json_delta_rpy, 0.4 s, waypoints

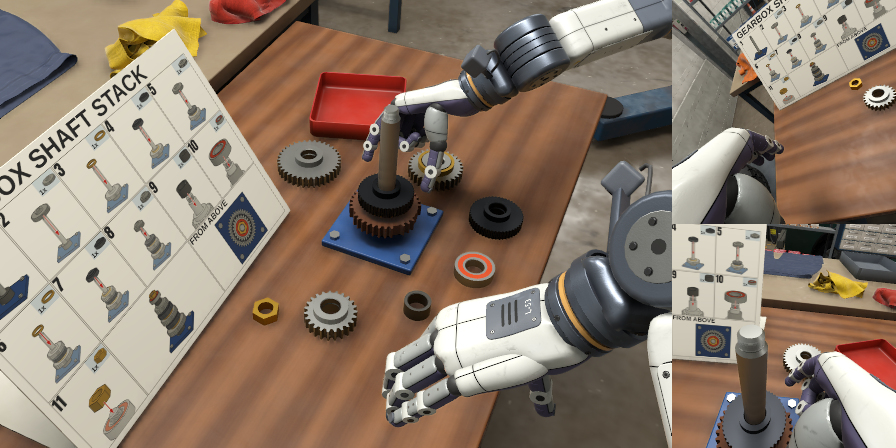R 638 -288 829, 26 43 -87, 86 -52 0, 56, tips 15 -2 125, 15 96 125, 6 43 74, -10 40 66, -21 39 60. L 543 121 929, 0 0 -100, -100 0 0, 96, tips 15 12 123, 21 -106 124, 4 -106 125, -13 -107 122, -28 -104 102. Base. Camera 600 469 1435, 11 -72 -69, -99 -16 0

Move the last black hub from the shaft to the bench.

{"right": {"position": {"x": 11.5, "y": 26.0, "z": -17.0}, "rotation": {"roll": 0.1, "pitch": -0.2, "yaw": 0.1}, "grip": 0.61, "thumb": {"thumb_x": 0.0, "thumb_y": -1.8, "thumb_z": -0.3}, "index": {"index_x": 0.1, "index_y": 1.1, "index_z": -0.3}, "middle": {"middle_x": 0.0, "middle_y": 0.0, "middle_z": 0.2}, "ring": {"ring_x": -0.1, "ring_y": -0.3, "ring_z": 0.2}, "little": {"little_x": 0.3, "little_y": 0.0, "little_z": 0.1}}, "left": {"position": {"x": -0.1, "y": -0.1, "z": 0.1}}}
